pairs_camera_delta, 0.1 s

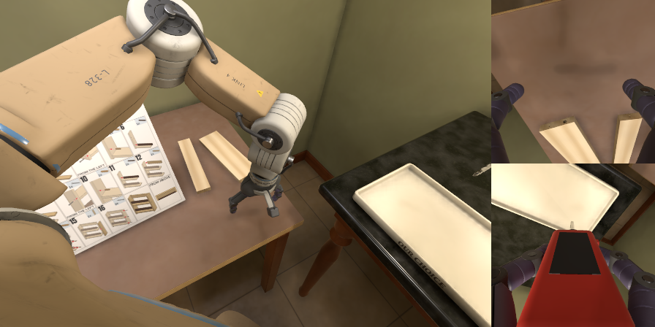R 348 -43 270, 13 49 87, -80 -47 38, 34, tips 0 -26 145, 0 25 146. L 24 105 628, -9 54 83, -94 22 -25, 102, tips 0 59 146, 0 -59 147. Base. Camera 617, 0 -67 -74

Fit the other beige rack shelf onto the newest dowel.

R: position x=+0 y=+0 z=-1 rotation rx=-0.1 ry=+0.0 rz=+0.0 grip=-15 thumb thumb_x=+0 thumb_y=+40 thumb_z=-20 index index_x=+0 index_y=-52 index_z=-35 | L: position x=-7 y=-45 z=+41 rotation rx=+3.8 ry=-5.2 rz=-4.3 grip=+1 thumb thumb_x=+0 thumb_y=+0 thumb_z=+0 index index_x=+0 index_y=+0 index_z=+0 | base forward=+0 left=+0 turn_left=+0.0
